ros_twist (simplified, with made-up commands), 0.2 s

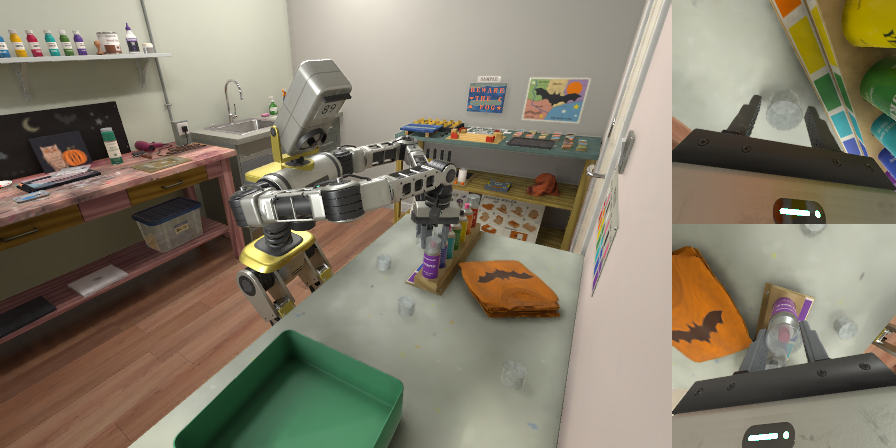R 466 55 139, 0 0 -100, -89 -47 0, 43. L 366 261 25, 0 0 -100, 69 -73 0, 62. Base. Camera 718 -777 632, -51 73 -45, 83 56 -4

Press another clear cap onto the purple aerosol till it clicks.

right_twist: {linear: {x: 0.000, y: 0.000, z: 0.010}, angular: {x: 0.00, y: 0.00, z: 0.00}}
right_gripper: {position: 0.036}
left_twist: {linear: {x: -0.001, y: 0.002, z: -0.007}, angular: {x: -0.01, y: 0.00, z: -0.02}}
left_gripper: {position: 0.062}
cmd_vel: {linear: {x: 0.000, y: 0.000}, angular: {z: 0.00}}
